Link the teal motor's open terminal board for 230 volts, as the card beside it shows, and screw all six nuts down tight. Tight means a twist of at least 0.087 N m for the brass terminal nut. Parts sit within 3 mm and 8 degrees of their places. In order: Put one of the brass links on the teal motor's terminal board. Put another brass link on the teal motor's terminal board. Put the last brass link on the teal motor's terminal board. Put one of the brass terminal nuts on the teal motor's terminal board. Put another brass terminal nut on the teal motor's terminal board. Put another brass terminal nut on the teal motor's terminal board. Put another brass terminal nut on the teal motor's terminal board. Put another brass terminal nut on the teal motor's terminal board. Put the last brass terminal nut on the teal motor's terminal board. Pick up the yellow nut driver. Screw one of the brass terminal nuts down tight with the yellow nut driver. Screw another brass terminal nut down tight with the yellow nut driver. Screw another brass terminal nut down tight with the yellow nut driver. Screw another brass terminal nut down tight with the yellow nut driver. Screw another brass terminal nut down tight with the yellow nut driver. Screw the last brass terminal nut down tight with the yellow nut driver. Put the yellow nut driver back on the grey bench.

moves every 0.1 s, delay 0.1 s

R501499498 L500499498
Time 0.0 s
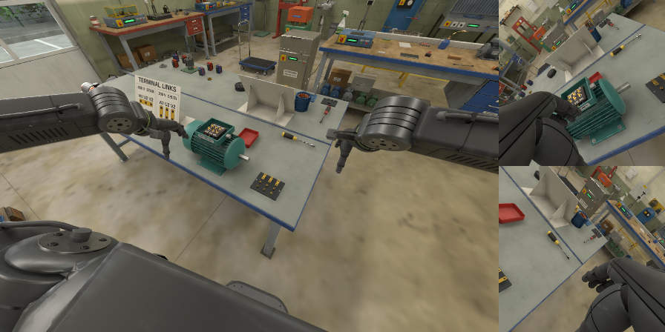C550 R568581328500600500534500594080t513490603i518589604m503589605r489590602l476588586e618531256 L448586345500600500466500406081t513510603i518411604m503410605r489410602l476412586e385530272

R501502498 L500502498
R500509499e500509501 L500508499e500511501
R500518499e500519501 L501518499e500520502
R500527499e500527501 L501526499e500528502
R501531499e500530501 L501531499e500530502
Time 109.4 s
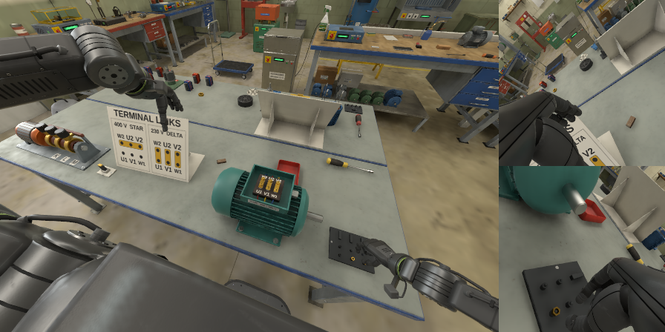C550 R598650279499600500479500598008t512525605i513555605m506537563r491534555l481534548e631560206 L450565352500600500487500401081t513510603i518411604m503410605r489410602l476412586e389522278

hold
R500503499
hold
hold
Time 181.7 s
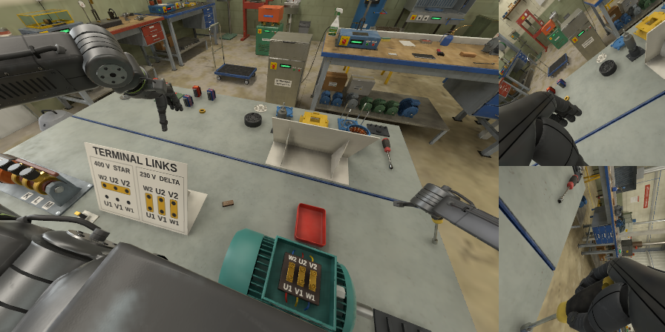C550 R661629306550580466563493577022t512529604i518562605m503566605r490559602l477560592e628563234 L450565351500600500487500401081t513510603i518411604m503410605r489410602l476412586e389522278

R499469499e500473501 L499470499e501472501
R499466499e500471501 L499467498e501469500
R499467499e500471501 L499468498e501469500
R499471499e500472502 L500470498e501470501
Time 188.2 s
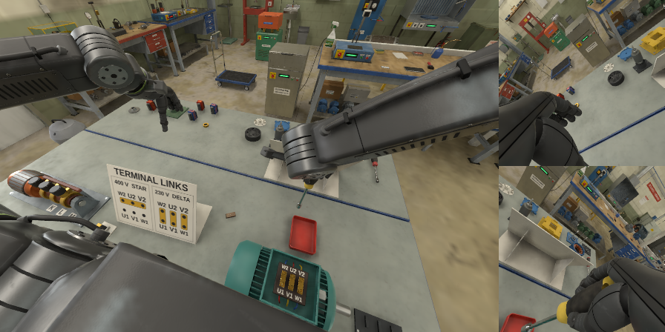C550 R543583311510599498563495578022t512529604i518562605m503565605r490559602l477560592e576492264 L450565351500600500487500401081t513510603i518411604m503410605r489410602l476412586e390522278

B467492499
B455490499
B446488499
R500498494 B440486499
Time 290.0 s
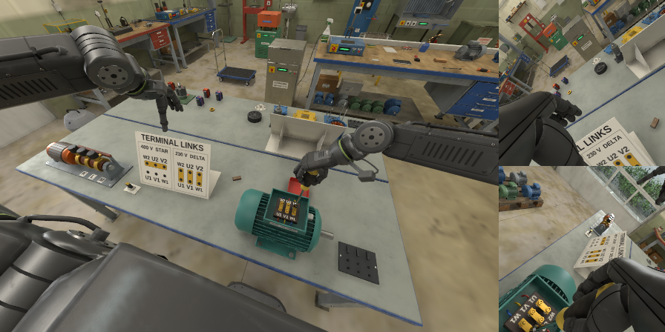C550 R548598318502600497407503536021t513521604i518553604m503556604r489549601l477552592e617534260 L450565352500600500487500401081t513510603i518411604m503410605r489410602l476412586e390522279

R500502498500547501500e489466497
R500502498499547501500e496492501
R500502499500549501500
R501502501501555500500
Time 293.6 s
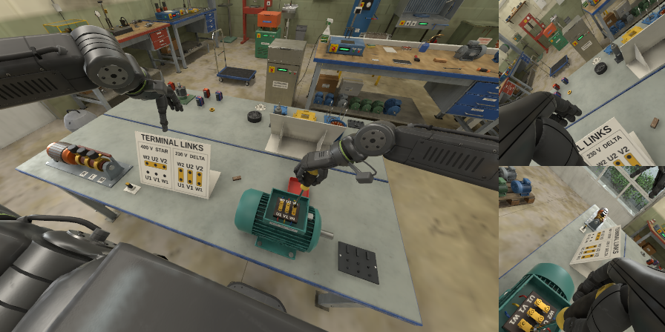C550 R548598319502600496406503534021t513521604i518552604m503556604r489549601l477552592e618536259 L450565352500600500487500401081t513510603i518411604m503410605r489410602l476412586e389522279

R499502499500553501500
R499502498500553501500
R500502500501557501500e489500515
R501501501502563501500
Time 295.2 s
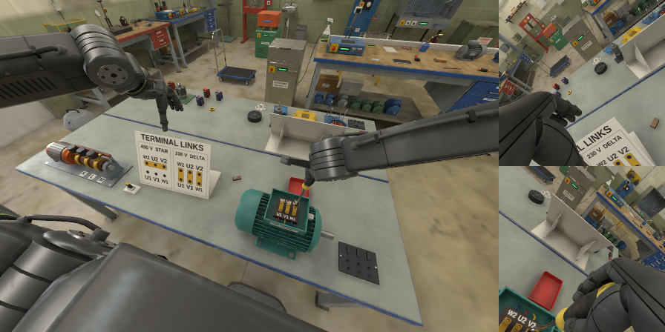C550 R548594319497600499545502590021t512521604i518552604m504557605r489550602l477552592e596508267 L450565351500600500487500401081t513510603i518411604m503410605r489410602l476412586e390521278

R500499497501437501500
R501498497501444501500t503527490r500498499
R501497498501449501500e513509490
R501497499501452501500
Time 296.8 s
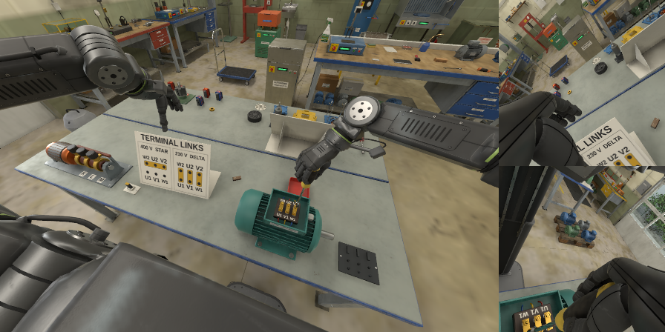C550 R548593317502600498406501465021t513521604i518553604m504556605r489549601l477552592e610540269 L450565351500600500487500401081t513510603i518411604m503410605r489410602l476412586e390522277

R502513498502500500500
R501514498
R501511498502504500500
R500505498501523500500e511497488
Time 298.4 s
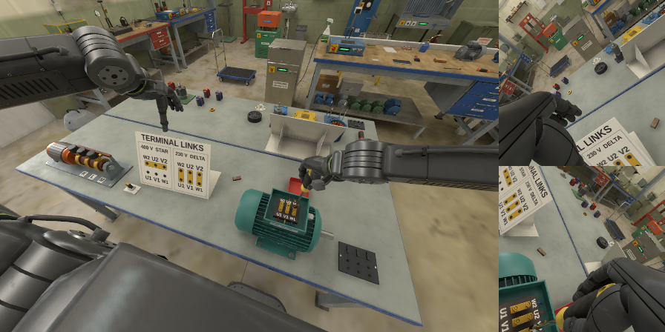C550 R547598318500600497470503595021t513521604i518552604m504556604r489549601l477552592e614527261 L450565352500600500487500401081t513510603i518411604m503410605r489410602l476412586e390522278

R499501501501569499500e435458537
R500502501501569498500e420450533
R502497501501557498500e428456521
R503491500501536498500
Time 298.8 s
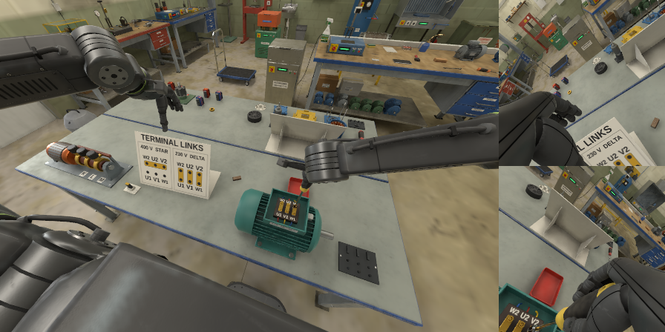C550 R547598319498600498556503583021t513521604i518552604m504556604r489549601l477552592e595516273 L450565352500600500487500401081t513510603i518411604m503410605r489410602l476412586e390522278

R503488499501504499500
R503490497500471500500e515490485
R502495496500448500500e533494477
R500499494500436500500e546505473
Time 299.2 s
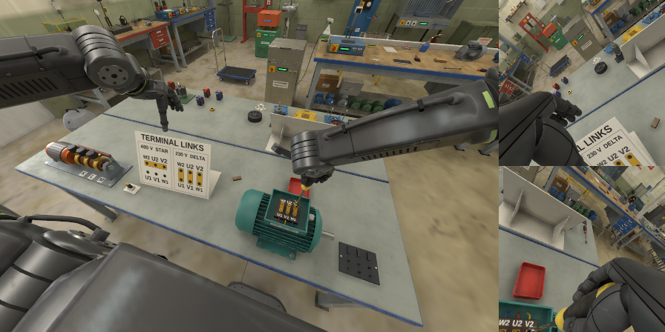C550 R548595319499600499570501571021t513521604i518552604m504556604r489549601l477552592e587508272 L451565351500600500487500401081t513510603i518411604m503410605r489410602l476412586e391521277

R499500495500432500500e557521470
R499501495500431500500e558530469
R501501496500434501500e551533471
R502501496501440501500e535523477
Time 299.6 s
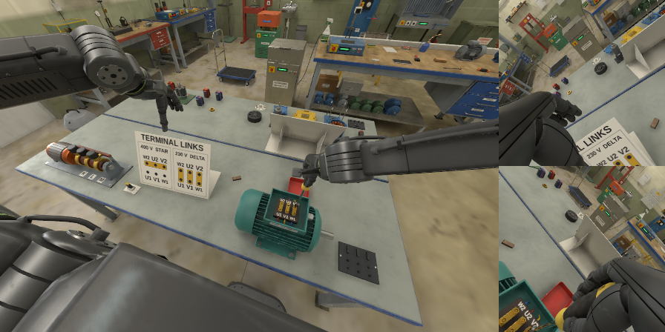C550 R547595319500600497501503600021t513521604i518552604m504556604r489549601l477552592e604512264 L450565351500600500487500401081t513510603i518411604m503410605r489410602l476412586e390522278

R502500497501445501500e520513485
R502499498501449501500e518523492
R501499499501450502500e521544497
R501500499501450502500
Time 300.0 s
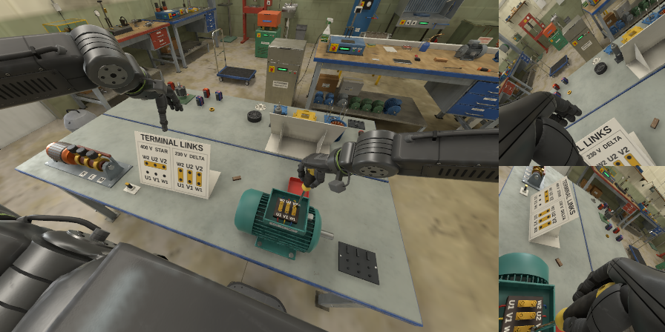C550 R547596318502600497438504578021t513521604i518552604m504556604r489549601l477552592e613519257 L450565351500600500487500401081t513510603i518411604m503410605r489410602l476412586e389522278

R503501498500444502500
R504501498500438502500
R503500498499433502500e483535530
R501501498499435502500e474522535
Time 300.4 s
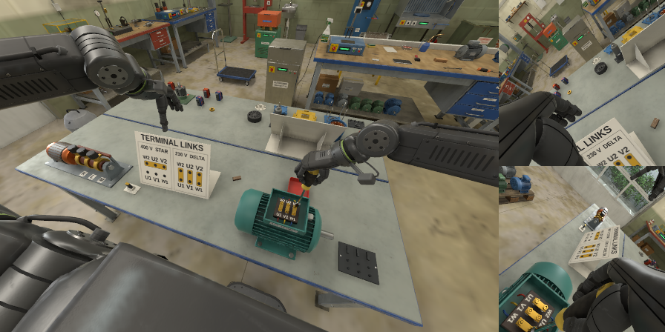C550 R548596318503600499403503525021t513521604i518553604m504556604r489549601l477552592e617536260 L450565351500600500487500401081t513510603i518411604m503410605r489410602l476412586e389522278

R499503498499454501500
R498505498500479501500
R499505498500514500500
R500503498500542499500
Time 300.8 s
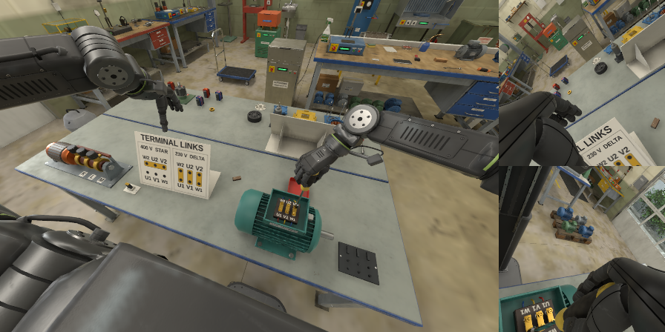C550 R548598317502600500405501467021t513521604i518553604m504556604r489549601l477552592e611542268 L450565351500600500487500401081t513510603i518411604m503410605r489410602l476412586e390522277

R501502497500561500500
R500502498501567500500e517471472
R499502499501564501500
R498502500501558501500t503528489i499490497m500487495
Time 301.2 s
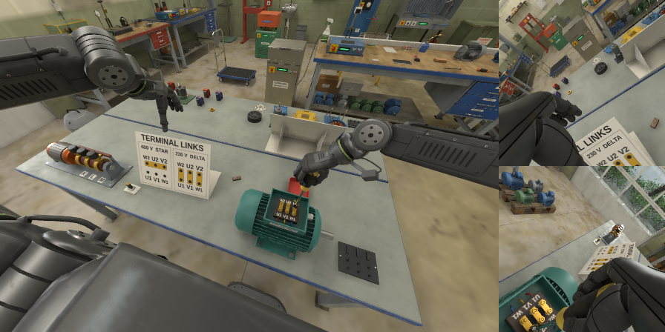C550 R548598318503600499403503525020t513521604i518552604m504556604r489549601l477552592e617538261 L450565351500600500487500401081t513510603i518411604m503410605r489410602l476412586e389522278

R497502499500555501500e494471496
R497502499500555501500e497495502
R499502500500559501500
R500499502502563501500
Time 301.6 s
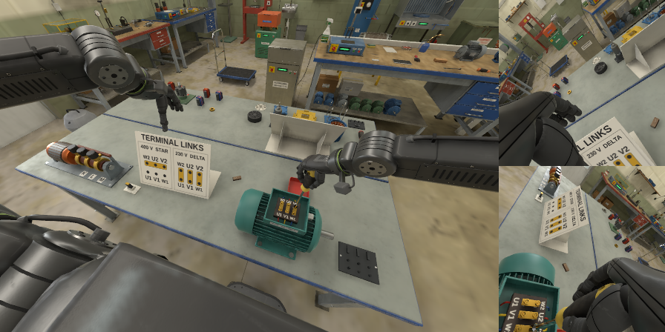C550 R547598318502600497440504580021t515521604i518553605m504556604r489549601l477552592e617527258 L450565352500600500487500401081t513510603i518411604m503410605r489410602l476412586e390522278

R501497502502567501500e475499530
R499497501502568500500t500527490i499489496e457479538
R498498501502569499500e439458540
R499498502501569498500e424447536
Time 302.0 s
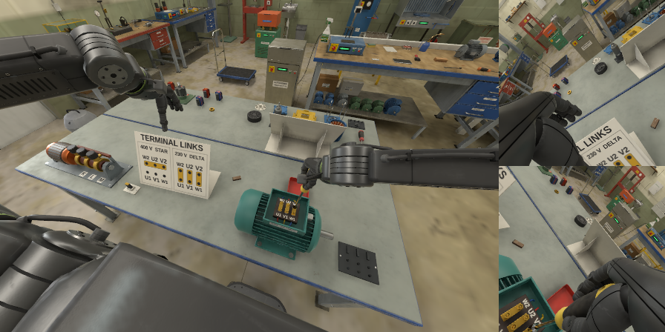C550 R547599318499600497501503600021t515521604i518553605m504556604r489549601l477552592e609528265 L450565351500600500487500401081t513510603i518411604m503410605r489410602l476412586e389522278

R501496501501564498500e422449526
R502490500501545498500e445463512
R503485499501519499500e478481500
R503486498501484499500e510492489
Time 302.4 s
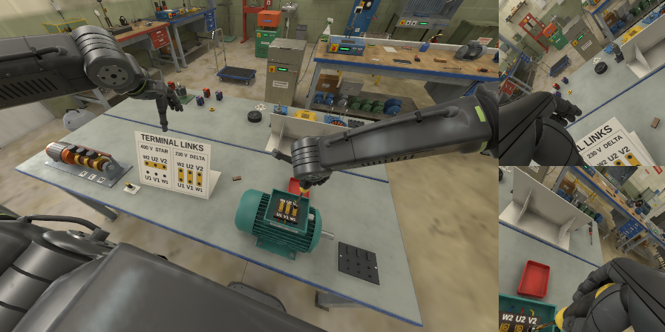C550 R547598319498600499574502567021t514521604i518553605m504556604r489549601l477552592e588512275 L450565351500600500487500401081t513510603i518411604m503410605r489410602l476412586e390522277

R502492497500456500500e531497480
R501496496500439500500e542500473
R500497495500433500500e546504468
R499497495500431501500e550513466
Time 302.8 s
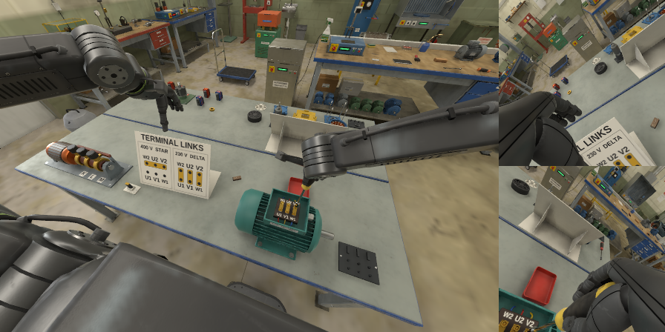C550 R547595319499600498547502588021t514521604i518553605m504556604r489549601l477552592e594509270 L450565351500600500487500401081t513510603i518411604m503410605r489410602l476412586e390521278

R499498495500432501500e549523468
R501498496500437501500t499527490e540525474
R502498497501443501500e526518482
R503498498501448502500e520520489
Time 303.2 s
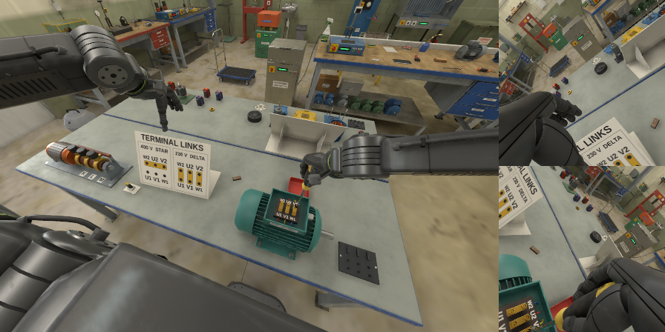C550 R547594318501600496470504595021t514521604i518553605m504556604r489549601l477552592e609515259 L450565351500600500487500401081t513510603i518411604m503410605r489410602l476412586e390522278

R502498499501450502500
R501497499501450502500
R501497498501445502500
R502498498500439502500
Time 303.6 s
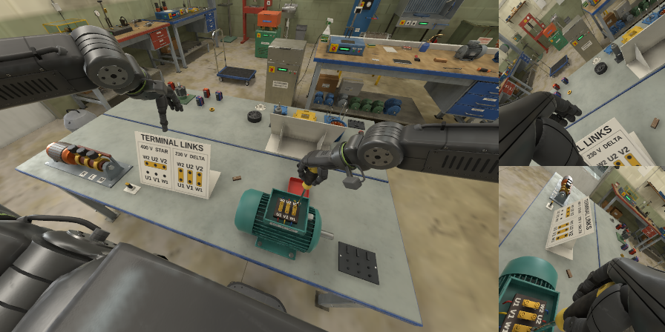C550 R548594318503600498421503561021t513521604i518553605m504557605r489549601l477552592e616524257 L450565351500600500487500401081t513510603i518411604m503410605r489410602l476412586e390522278

R503498498499434502500e489540527
R502498498499432502500
R500498498499447502500
R499498498499469501500
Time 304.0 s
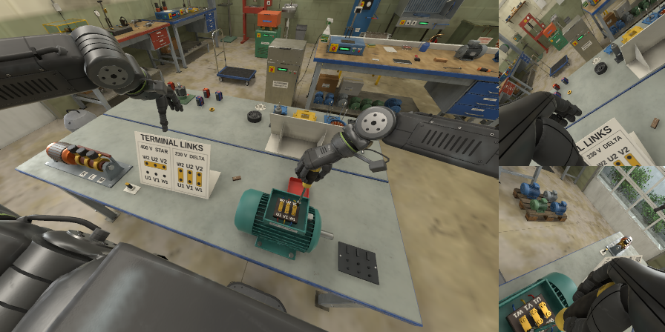C550 R548594318503600500400503492021t513521604i518553605m504557605r489549601l477552592e614538264 L450565351500600500487500401081t513510603i518411604m503410605r489410602l476412586e389522278

hold
R500499497500497500500
hold
hold
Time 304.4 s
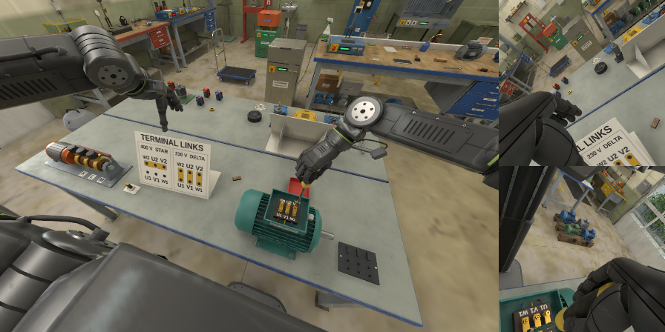C550 R548593317502600500406501465021t513521604i518553605m504557605r489549601l477552592e611541268 L450565351500600500487500401081t513510603i518411604m503410605r489410602l476412586e390522277

R510505498501500505500e506504494
R517510497501500510500
R519513497502500511500
R515511496501500509500
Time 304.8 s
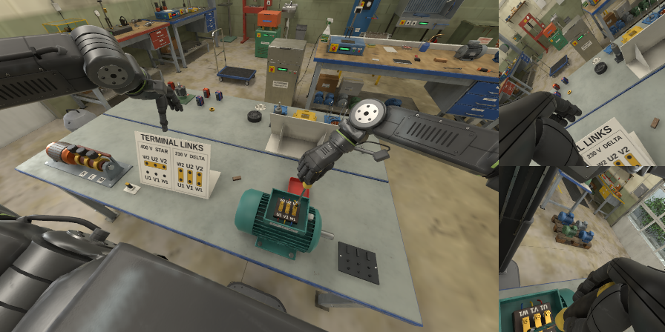C550 R550594317499600500406499465021t513521604i518553605m504557605r489549601l477552592e613542266 L450565351500600500487500401081t513510603i518411604m503410605r489410602l476412586e390522278

R509509497
R503506498500503502500
R498504499498520501500
R495502499496535500500e515497480
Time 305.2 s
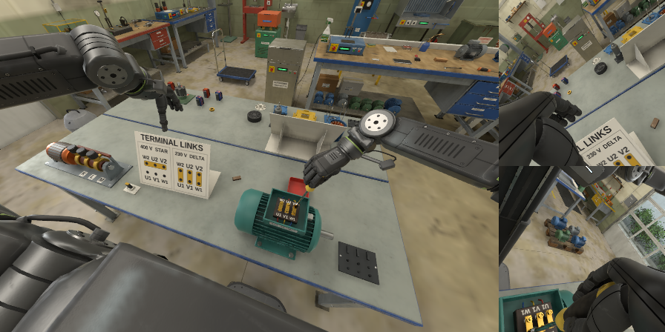C550 R554598317489599501407490465021t513521604i518553605m504557605r489549601l477552592e615546263 L450565351500600500487500401081t513510603i518411604m503410605r489410602l476412586e389522278

R496501498496532501500e513495482
R499501498498519501500
hold
hold
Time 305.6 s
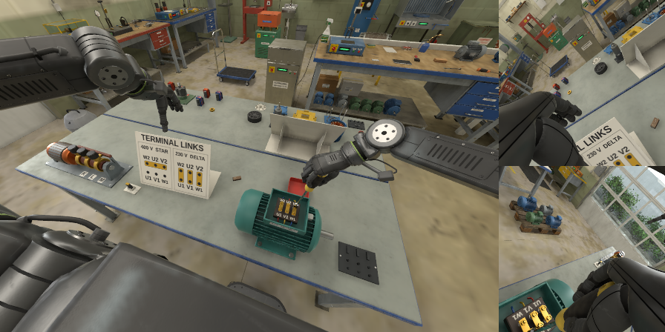C550 R553599317489599502401489496020t513521604i518553604m504557605r489549601l477552592e620545258 L450565351500600500487500401081t513510603i518411604m503410605r489410602l476412586e390522278

hold
R499502499497519500500
R498501498495535500500e509487484
R499501498496534501500
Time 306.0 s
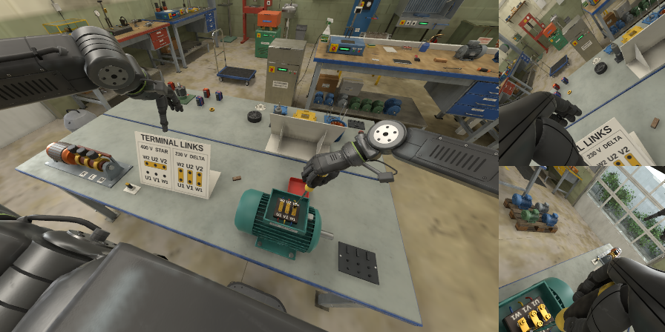C550 R553599317489599502401489503020t513521604i518553604m504557605r489549601l477552592e620545257 L450565351500600500487500401081t513510603i518411604m503410605r489410602l476412586e390522278

R499501497498520501500
hold
hold
hold
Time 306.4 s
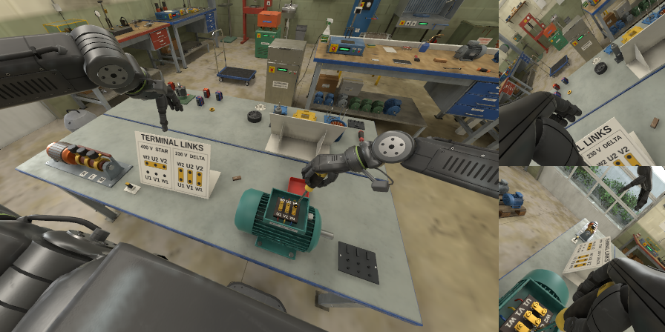C550 R552598317489599502406489533020t513521604i518553604m504557605r489549601l477552592e622541253 L450565352500600500487500401081t513510603i518411604m503410605r489410602l476412586e390522279

R500502499497520500500
R499502499496536500500e498468494
R499501498496534501500
hold
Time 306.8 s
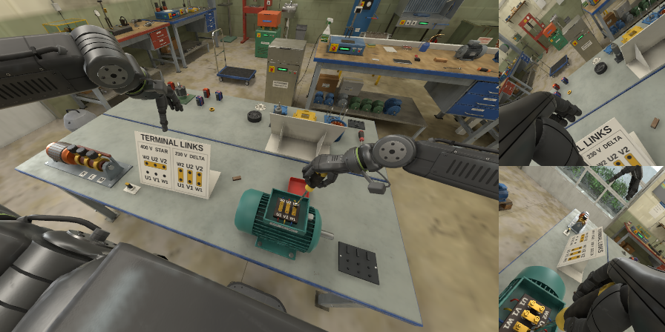C550 R552598317489599501414490550020t513521604i518552604m504556604r489549601l477552592e622537251 L450565351500600500487500401081t513510603i518411604m503410605r489410602l476412586e389522278

hold
hold
hold
R500502499499513500500t502527490i499490497m500486494r501499500e491477504
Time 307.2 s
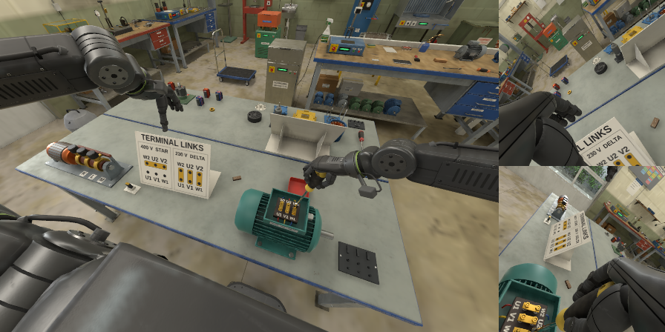C550 R552598318488599501423490563020t513521604i518552604m504557604r489549601l477552592e622532251 L450565352500600500487500401081t513510603i518411604m503410605r489410602l476412586e390522278

R500502498497524500500e486466505
R499501497496532500500e489474504
R498501498497526501500
R499501500
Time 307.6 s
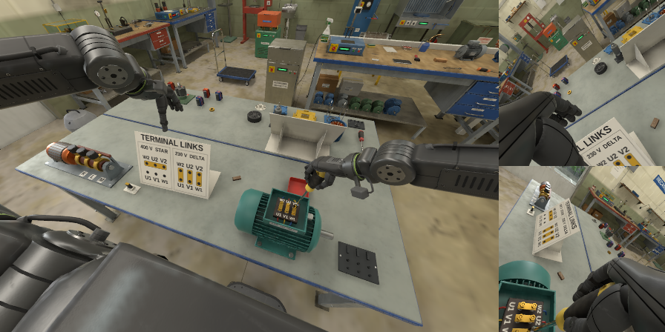C550 R552598317488599501438492578020t513521604i518553605m503556604r489550602l477552592e619524252 L450565351500600500487500401081t513510603i518411604m503410605r489410602l476412586e389522278

hold
hold
hold
R499502498497519500500
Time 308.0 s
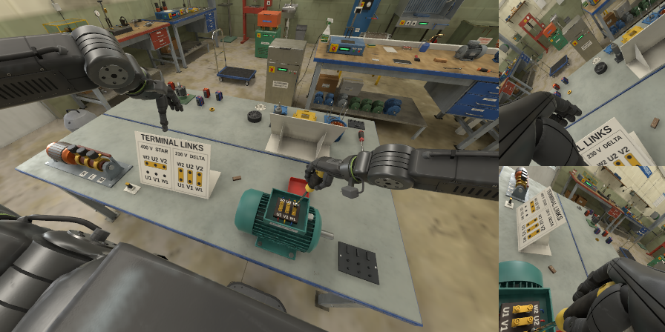C550 R552598318488599501449493586020t513521604i518553605m503556604r490550602l477552592e619524251 L450565352500600500487500401081t513510603i518411604m503410605r489410602l476412586e390522278

R499501499495536500500
R499501500496535501500
R500500501499521501500
hold
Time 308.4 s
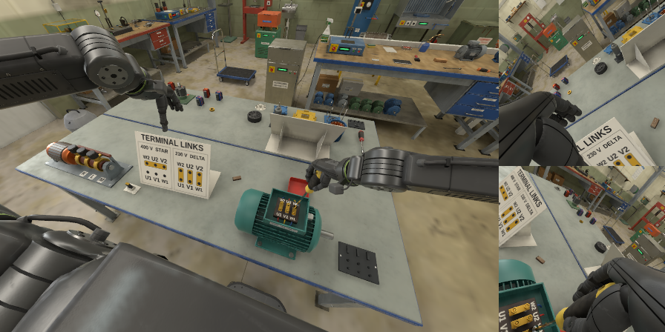C550 R552599318488599500476497597020t514521604i518553605m503556604r490549602l477552592e620528253 L450565352500600500487500401081t513510603i518411604m503410605r489410602l476412586e390522278

hold
hold
R495499499498514496500
R489499501497529493500e473492534
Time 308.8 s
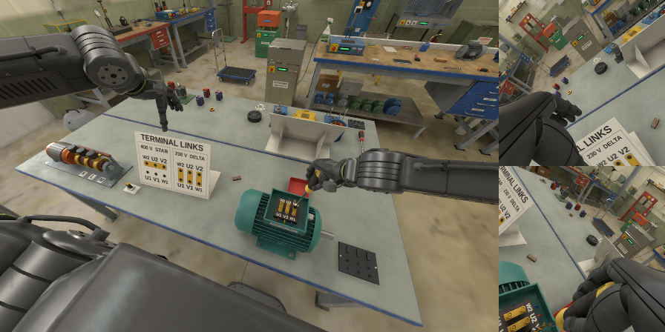C550 R551599318487599501482497598020t514521604i518553605m503556604r490550602l477552592e619529253 L450565351500600500487500401081t513510603i518411604m503410605r489410602l476412586e389522278

R486499503496540491500e459489546
R486499503497543491500e450482547
R490499502498544493500e446473540
R495499501499542496500e445468531
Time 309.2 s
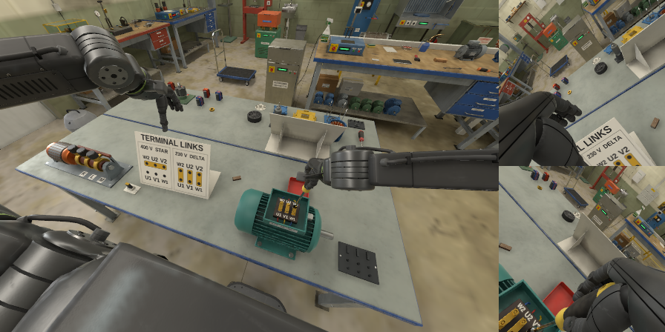C550 R549599319495600500514501599020t514521604i518553605m503556604r490550602l477552592e609526266 L450565352500600500487500401081t513510603i518411604m503410605r489410602l476412586e389522278

R500499499500530498500e460474518
hold
hold
R502499498500502500500
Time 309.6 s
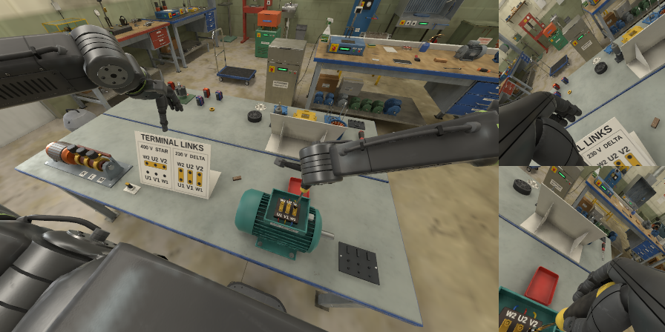C550 R547599319499600500556501583020t514521604i518553605m503556604r490550602l477552592e596517273 L450565351500600500487500401081t513510603i518411604m503410605r489410602l476412586e390522278

hold
hold
R499499499500511500500t500527490e484492505
R500499499500521500500e473485508
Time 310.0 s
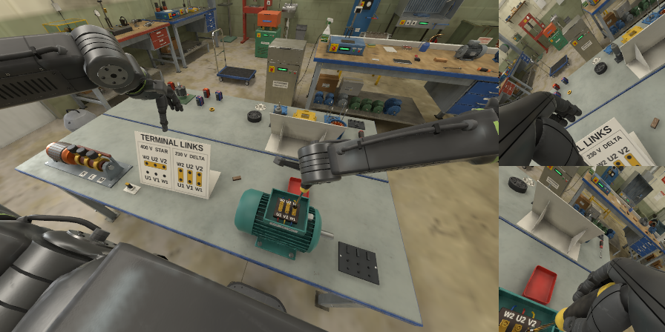C550 R547599319499600500557501582020t514521604i518553605m503556604r490550602l477552592e595517273 L450565351500600500487500401081t513510603i518411604m503410605r489410602l476412586e389522278

R501498499500521499500
hold
hold
R502499498
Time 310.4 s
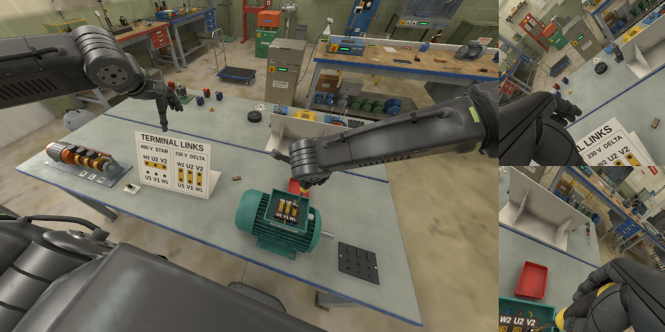C550 R547599319500600500572501569020t513521604i518553605m503557605r490550602l477552592e588513276 L450565351500600500487500401081t513510603i518411604m503410605r489410602l476412586e390522278

hold
R501499498501501500500e497498500
R500499498501507500500e489493501
R500499499500512500500e482490502
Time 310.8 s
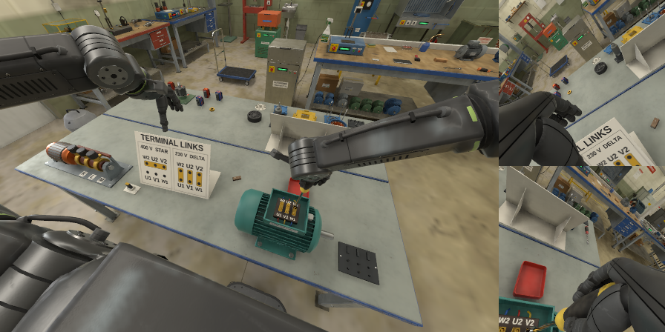C550 R547599319500600500573501569020t513521604i518553605m503557605r490550602l477552592e587513276 L450565351500600500487500401081t513510603i518411604m503410605r489410602l476412586e390522278

R500499499500511500500
R501499499500507500500
hold
R502499498
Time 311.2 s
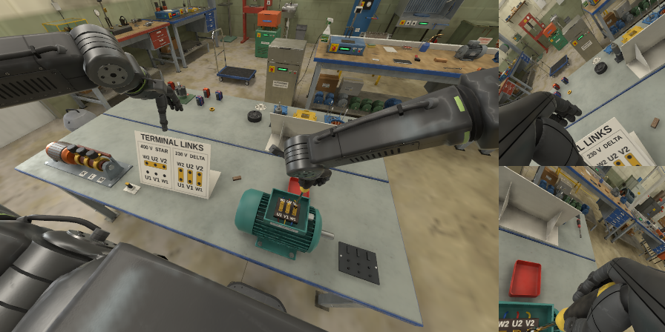C550 R547599320500600500580500560020t513521604i518553605m503557605r489550602l477552592e583510276 L450565351500600500487500401081t513510603i518411604m503410605r489410602l476412586e390522278

hold
R500499498500499500500
R500499498500495500500
R500499498500490500500
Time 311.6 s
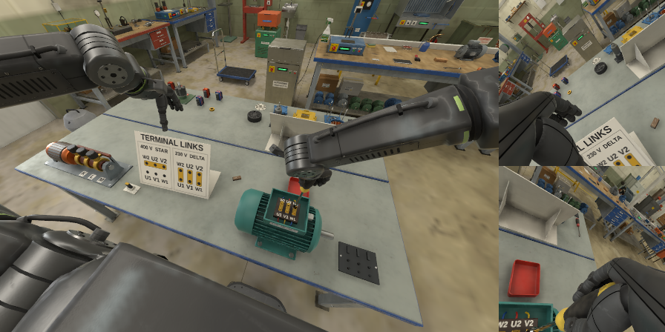C550 R547599320499600500580500559020t512521604i518553605m503557605r489550602l477552592e583510276 L450565351500600500487500401081t513510603i518411604m503410605r489410602l476412586e390522278

R501499498500488500500
R501499498500488500500
hold
R500497498
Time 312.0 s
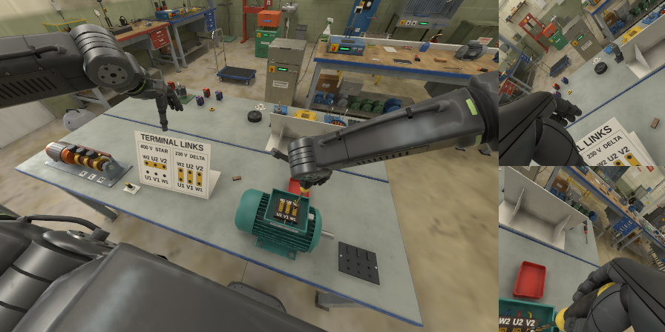C550 R547599319500600500574500568020t513521604i518553605m503557605r489550602l477552592e585510275 L450565351500600500487500401081t513510603i518411604m503410605r489410602l476412586e390522278

R500491499e500493496
R500485499500496500500e502490493
R498486497500478500500e514490486
R496491495500458500500e528494480
